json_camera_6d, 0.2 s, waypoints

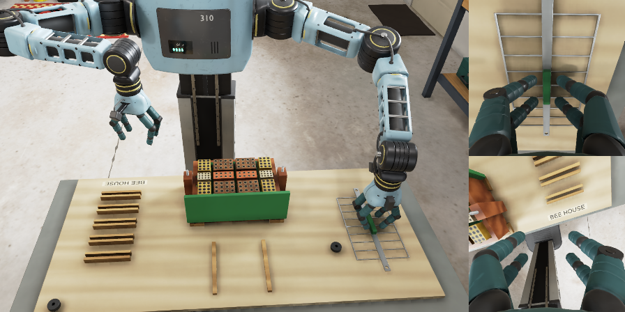R -252 -59 1013, 0 74 67, -97 -16 19, 59, tips 19 -38 131, 19 38 131, -19 37 131, -19 -37 131. L 359 163 997, 0 74 67, 100 -4 4, 26, tips 19 21 131, 19 -21 131, -19 -21 131, -19 20 131. Base. Camera 1681, 0 -74 -67
{"right": {"position": [-0.252, -0.059, 1.013], "rotation": [-0.248, 0.648, -0.720, -0.969, -0.165, 0.186], "gripper": 0.059, "thumb": [0.019, -0.038, 0.131], "index": [0.019, 0.038, 0.131], "middle": [-0.019, 0.037, 0.131], "ring": [-0.019, -0.037, 0.131]}, "left": {"position": [0.359, 0.163, 0.997], "rotation": [-0.055, -0.671, 0.739, 0.998, -0.035, 0.042], "gripper": 0.026, "thumb": [0.019, 0.021, 0.131], "index": [0.019, -0.021, 0.131], "middle": [-0.019, -0.021, 0.131], "ring": [-0.019, 0.020, 0.131]}, "base": [0.000, 0.000, 0.000]}

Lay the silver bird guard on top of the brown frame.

{"right": {"position": [-0.252, -0.059, 1.013], "rotation": [-0.248, 0.649, -0.719, -0.969, -0.164, 0.186], "gripper": 0.060, "thumb": [0.019, -0.037, 0.131], "index": [0.019, 0.038, 0.131], "middle": [-0.019, 0.038, 0.131], "ring": [-0.019, -0.038, 0.131]}, "left": {"position": [0.358, 0.171, 1.004], "rotation": [-0.055, -0.670, 0.740, 0.998, -0.035, 0.042], "gripper": 0.017, "thumb": [0.019, 0.015, 0.131], "index": [0.019, -0.016, 0.131], "middle": [-0.019, -0.016, 0.131], "ring": [-0.019, 0.014, 0.131]}, "base": [0.000, 0.000, 0.000]}
